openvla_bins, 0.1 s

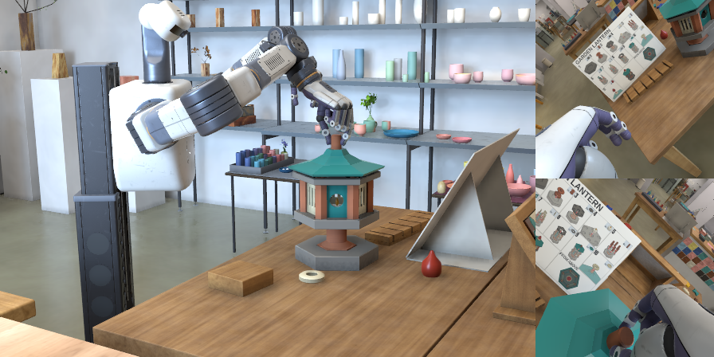R 156 -90 1666, 3 98 21, 93 5 -38, 8, tips 15 32 124, 15 63 125, 7 45 63, -10 42 56, -22 42 51. L 115 -233 2224, 2 98 20, -72 -13 68, 58, tips 16 -10 124, 24 -83 126, 6 -83 125, -10 -41 66, -21 -39 60. Base. Camera 547, -2 -98 -21

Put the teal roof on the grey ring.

128 130 129 128 128 128 0 128 128 128 128 128 128 128 128 128 128 128 128 128 128 128 128 128 128 128 128 128 153 128 128 128 128 128 128 128 128 128 128 128 128 128 128 128 128 128 128
